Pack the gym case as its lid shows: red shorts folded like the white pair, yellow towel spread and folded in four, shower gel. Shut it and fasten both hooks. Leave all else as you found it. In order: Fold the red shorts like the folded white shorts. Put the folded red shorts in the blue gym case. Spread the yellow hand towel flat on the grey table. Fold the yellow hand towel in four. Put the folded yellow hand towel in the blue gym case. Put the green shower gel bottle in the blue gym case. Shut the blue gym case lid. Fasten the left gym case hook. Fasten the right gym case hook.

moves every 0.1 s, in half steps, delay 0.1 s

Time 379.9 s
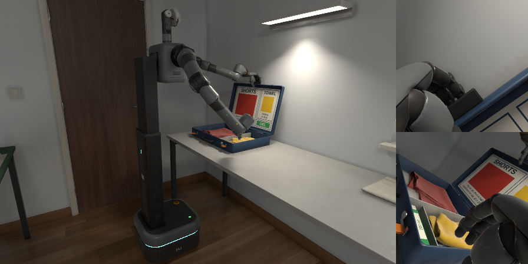C515 R568602613503590544506456590040t517519623i526575625m506575624r485575621e502517554 L621530752541588524424547456044t517484623i526423624m506423625r485422621e493486738

L473488484500500498500t501485498i499507499m500504499
L469486483t502477495i499512498m500507498r500503499
L469488483t501485497i499509499r500504499
L469488483t499509502i500498501m500499501r500499500e483480531
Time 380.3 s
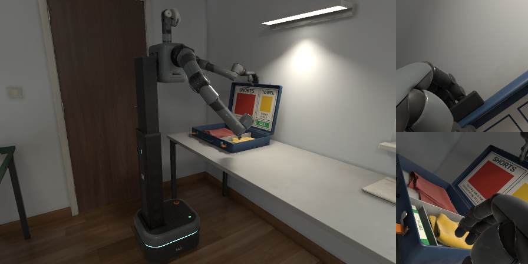C515 R568602613503590544506456590040t517519623i526575625m506575624r485575621e502517554 L616528749542588524424548456026t518470622i526429623m506428623r485428621e490484745

L471488484i500499501m500499501r500499500
L469488483t499510502i500498501m500498502
L469494481t500504501i500500501m500500501r500501500
L471494484t500499500i500501500m500501500
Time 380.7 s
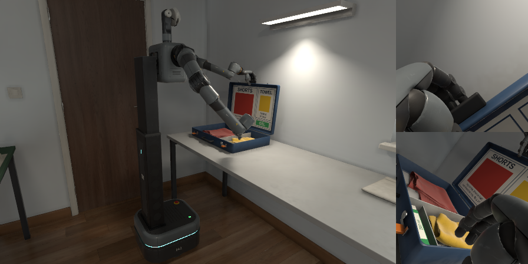C515 R568602613503590544506456590040t517519623i526575625m506575624r485575621e502516554 L609526745542588524425548456037t517480624i526427625m506427625r485427621e486481752

L473494484t500496500r500501500
L473496484t500497500i500502500m500502500r500502500
L473496484t500497500i500502500m500501500r500501500
L473496484t501494498i500505499m500502499e489486513
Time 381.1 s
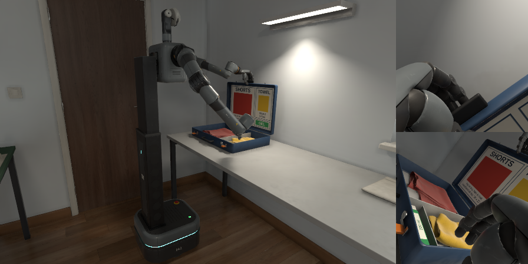C515 R568602613503590544506456590040t517519623i526575625m506575624r485575621e502516554 L604525742542588524424548456033t517477624i526428625m506428625r485428621e483480756

L473496484t500499500i500502500m500502500r500502500e493490511
L473496484e491492511
L473498484t500501500m500499500r500505500
L473498484t500494499i500504499m500501499r500503500
